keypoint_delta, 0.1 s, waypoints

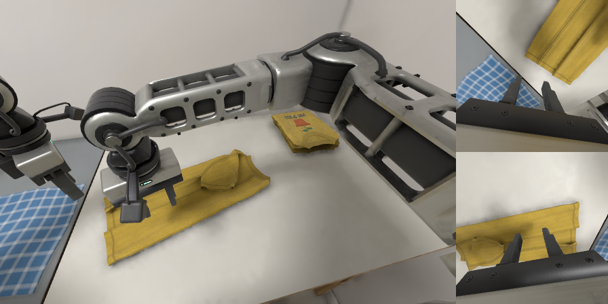R -140 328 195, -2 100 4, -87 0 -50, 42. L -330 311 226, 0 100 0, 75 0 -66, 42. Base. Head -12 43. Camera 1229, 0 68 73, 100 0 0

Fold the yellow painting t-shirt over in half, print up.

R482505482496500506496500506 L500515514508500513492500491 B500500500 E501497
